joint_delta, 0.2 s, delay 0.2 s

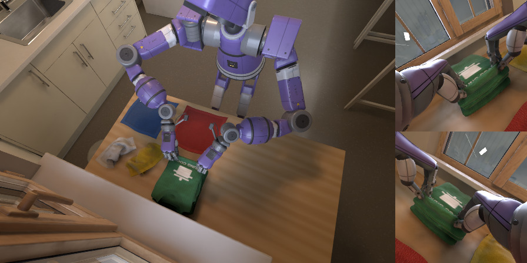R joints 110 47 -114 110 12 -39 97, 568 -93 905, 26 22 -94, 92 23 31, 0, tips 20 36 124, 22 53 127, 4 49 127, -12 47 122. L joints 71 36 -63 108 18 -55 59, 569 33 907, 27 -23 -94, -92 23 -32, 1, tips 14 -34 124, 22 -50 125, 3 -51 127, -13 -48 122. Torso joints 442. Base. Camera 786 194 1816, -37 -24 -90, -39 92 -8

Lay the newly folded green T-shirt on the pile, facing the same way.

R508499497499517504493499t501540478i496472486m501487492r499502500 L506500499500518493495499t506459479i496524487m502514491r500498500 B500500500
